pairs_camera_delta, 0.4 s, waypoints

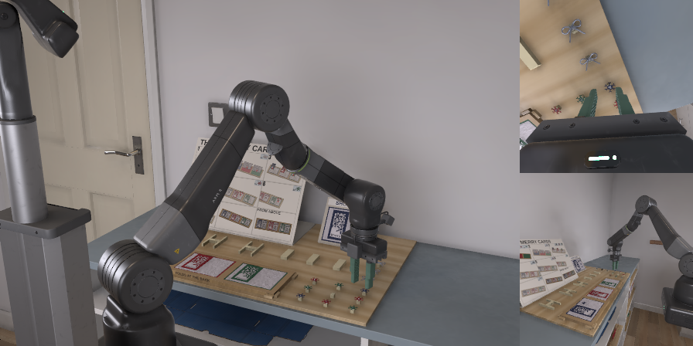R 258 272 1487, 1 95 30, 67 21 -71, 34. Base. Camera 756, -2 -95 -30

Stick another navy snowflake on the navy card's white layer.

position x=+7 y=+2 z=-3 rotation rx=-0.1 ry=-1.0 rz=-0.6 | base forward=+0 left=+0 turn_left=+0.0
